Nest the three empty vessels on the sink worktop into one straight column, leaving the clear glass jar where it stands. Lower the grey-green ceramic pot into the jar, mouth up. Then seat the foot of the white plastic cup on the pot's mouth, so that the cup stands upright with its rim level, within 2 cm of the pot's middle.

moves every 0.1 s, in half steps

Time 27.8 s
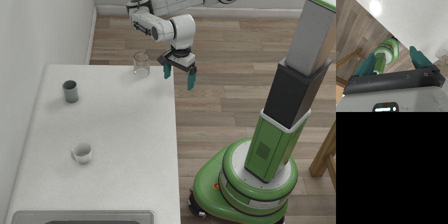C549 R516764516501600491420506560094e478738587

R500500500500500500460
R491502503500502500460e495492510
R476508511501504502460e490492525
R453514522499506503500e483492547
R430522530497510503500e480496567
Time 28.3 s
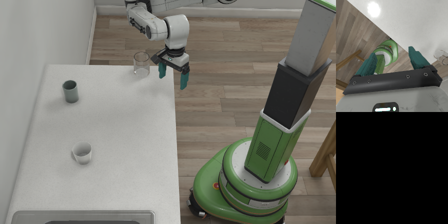C549 R508767519500600491423505563083e475737592

R413526536498514505460e481494575
R406528539498514505460e484490578
R404530542498514505460e487484580
R403530542498516505460e490482578
R403530542500516504460e495486568
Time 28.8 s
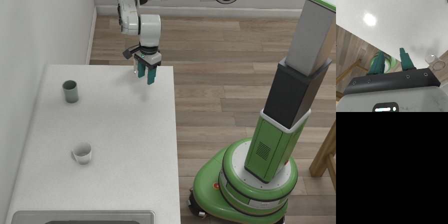C549 R482775530494599489432503573038e471734614

R403528542498514507465
R404530542498514507500
R404530542498516505500
R402530540498516505500
R402528540498514505500
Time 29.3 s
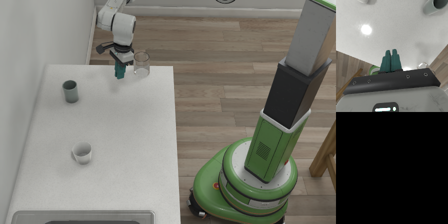C549 R458783540488599489442502581006e472735628

R404528542498514507500
R404530542498514507500
R404532542498514505500
R404534540498516505500
R406534539498516507500
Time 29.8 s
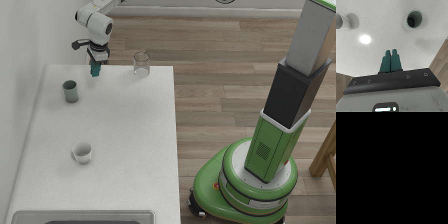C549 R429792553481598490455501589006e473739634

R408538538498514507500
R408542538498514507500
R411548535498514507500e500524483
R417554530498512505500e502532476
R429560526500510504500
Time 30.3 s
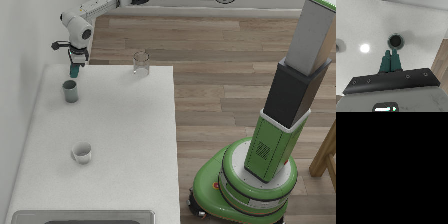C549 R405806563476597491466500594006e473744631

R449554517500506504500
R472542506
R489524500
R497510499
hold
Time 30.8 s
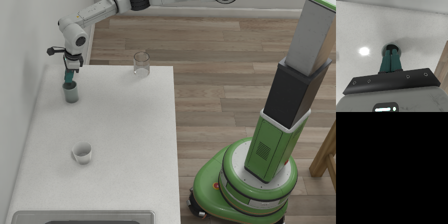C549 R400814564474596491468500595006e474748626

R500502500
hold
hold
hold
hold
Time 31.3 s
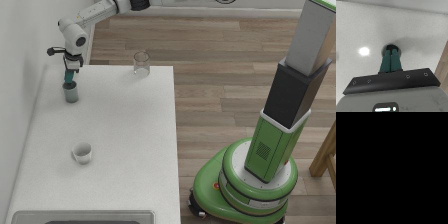C549 R400814564474596491468500595006e474748626

R499500498
R501512497500502500500
R504526494
R502536495
R499538496500502500500
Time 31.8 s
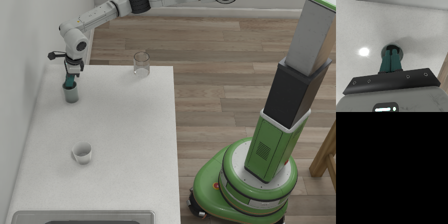C549 R400820563474596492469500595006e474751625

R499534496
R499526498
R497520499
R497522499
R497522499
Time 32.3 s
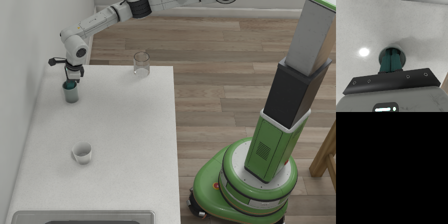C549 R399828563474596492469500595006e475754621

R497518499500500500513
hold
R500502500500498500500
R500500500
hold
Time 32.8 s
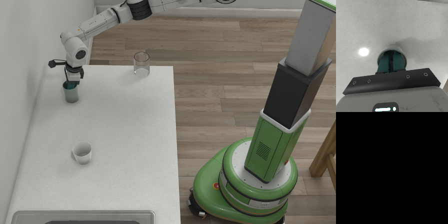C549 R399829563475596492469500595014e475755620

hold
hold
hold
hold
R502486499500500500507
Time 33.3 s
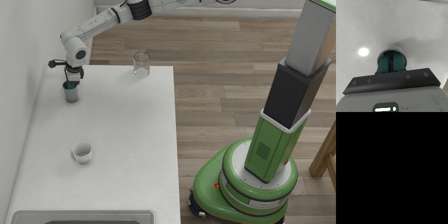C549 R399829563475596492469500595015e475755620

R502472499
R500450500
R503432503
R512412508500502500500
R522404513500504500500
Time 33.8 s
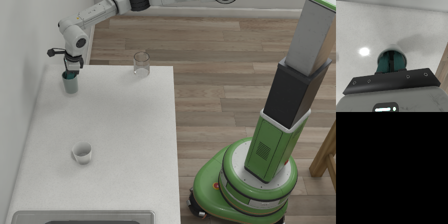C549 R401812564474596492469500595016e474748626

R539410526500506500500
R558422536500506500500
R574442545500506500500
R584462550499508498500
R588482553499508498500
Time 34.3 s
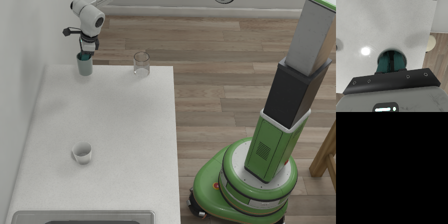C549 R419796575473596493476500597016e476741647

R590492554499506498500e532510580
R593498555499506498500e537516578
R593500555500508500500e540512575
R593500555502506499500e543510570
R593502555501506497500e546512566
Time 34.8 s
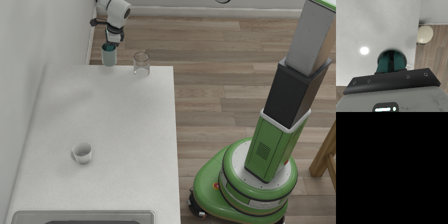C549 R443796590472596495481500598016e487744668

R591502556499508498500e548506566
R593502555499508498500e551506564
R593502555499506498500e556510560
R590504554499506498500
R582510549
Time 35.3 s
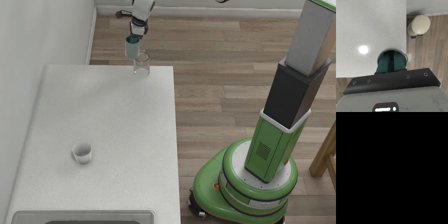C549 R467797605473596496488500599016e501746686

R570518540502504499500
R543524525
R521526511
R508516504499500498500
hold
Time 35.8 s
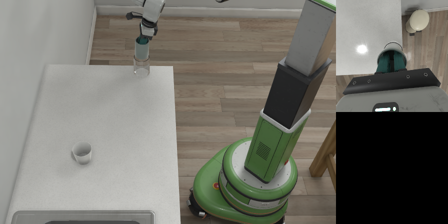C549 R476802609473596497489500599017e510749692

hold
R499506498
R497514499497500499500
R500518500
R501518502
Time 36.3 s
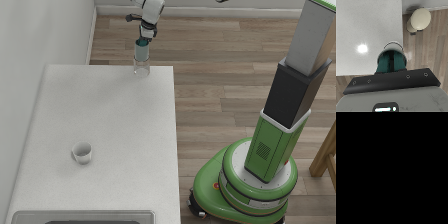C549 R475805609474596496489501599017e511751692

R500518500
R500518500
R501520497
hold
hold
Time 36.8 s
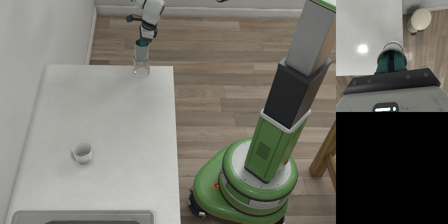C549 R476806610473596495489502599017e512752692

hold
R499508498
R499498498502498499500
R499494496502486499500
R500494496500472500500
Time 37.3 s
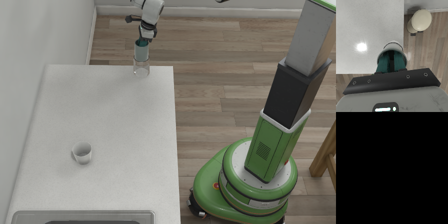C549 R475805609474596494481501598017e511751692

R501496497500466500500
R501498497500468500500
R500504500500480500500
R500512500
R502516499
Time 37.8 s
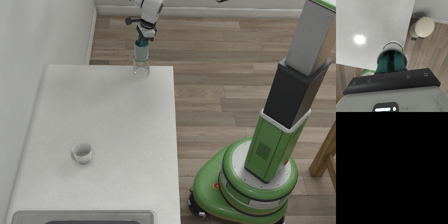C549 R475807609476596489463501593017e513749694

R502520499
hold
R500500500
hold
hold
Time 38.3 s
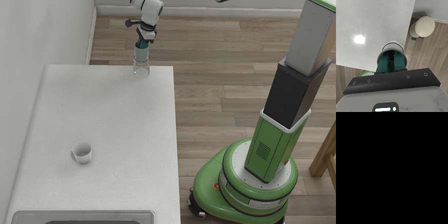C549 R475809609476596490464501593017e514750694

R500512500
R500528500
R502540499
R502548499
R500554500
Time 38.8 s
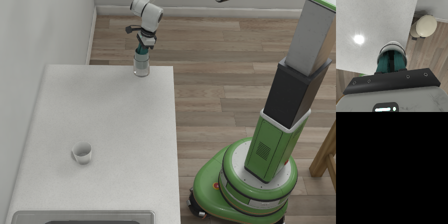C549 R475819609476596490464501593017e515755693

R500550500
R501544502
R502534499
R500522500
R500512500
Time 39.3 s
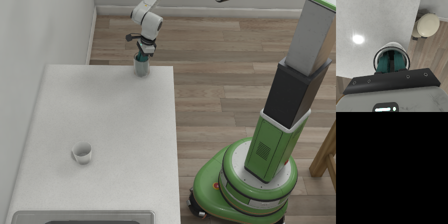C549 R475829609476596490464501593017e517760692

R502506499
hold
hold
R502504499500500500491
hold
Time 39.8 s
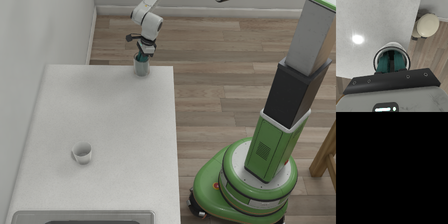C549 R475829609476596490464500593017e517761692

hold
hold
hold
R500502500498500501500
hold
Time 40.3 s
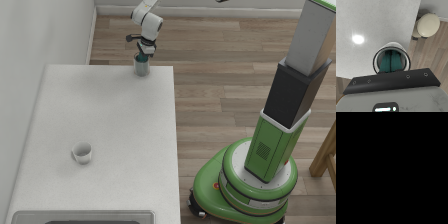C549 R475829609476596490464501593006e517761692

hold
R502490499
R502474499
R500448500
R498422501
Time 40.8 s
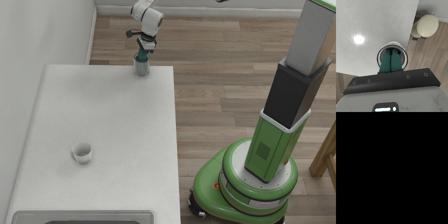C549 R476821609476596489464501593006e516758693

R494414485500498500540
R484422457499498503540
R474444429497496503540
R464470409498492505540
R461488399496490508540
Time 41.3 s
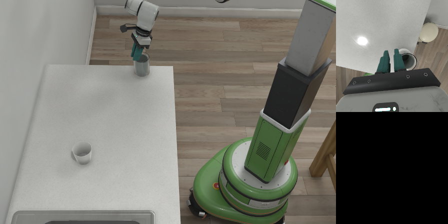C549 R469806592473595487459501591020e501751684

R461498395496490508540
R461500395494490507540
R459500396494490507540
R460502397495490508540
R462502397495490508540
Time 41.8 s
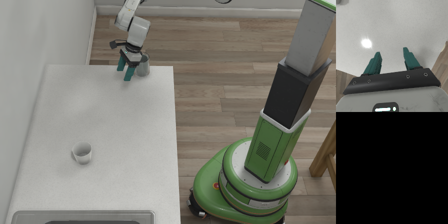C549 R458806564469593480451502587065e485753660

R460500397495490508534
R460500397495490508500
R459500396495490508500
R459502396495490508500
R460500397495490508500
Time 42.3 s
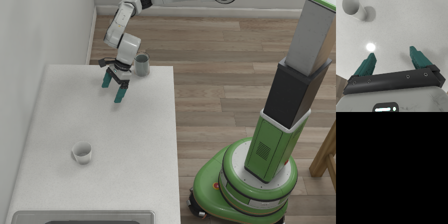C549 R449806538466590474443502582094e476753636

R460500397495490508500
R460500397495490508500
R460500397495490508500
R458500398495490510500
R458500398495490510500
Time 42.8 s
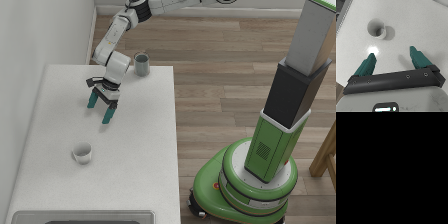C549 R438807510462586467436502577094e475752611

R458506398495490508500
R457516401495490508500
R459530411495492508500
R464548426494494507500
R471554449496496506500
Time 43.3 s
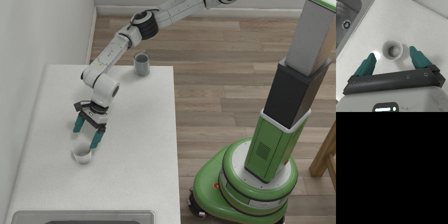C549 R427815483461583460430501571094e482752584

R480546473
R488530490
R493514498
hold
hold
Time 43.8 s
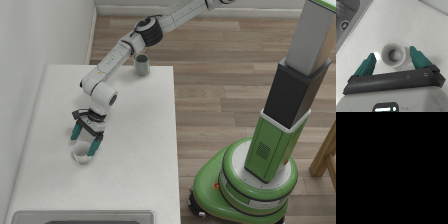C549 R425820481460582459429500571094e486755577

hold
hold
R494514496
R489526493
R491530493
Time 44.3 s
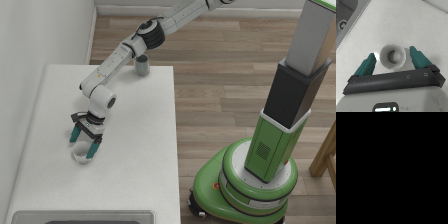C549 R424824480460582459429500571094e488755573

R493526494
R497518497
hold
hold
hold
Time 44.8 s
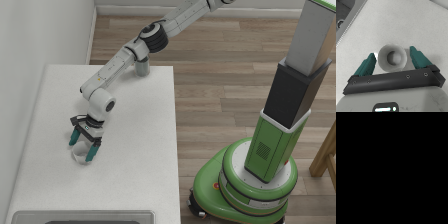C549 R423827479459582459429500571094e492756569

hold
hold
R502496499
hold
R500498500
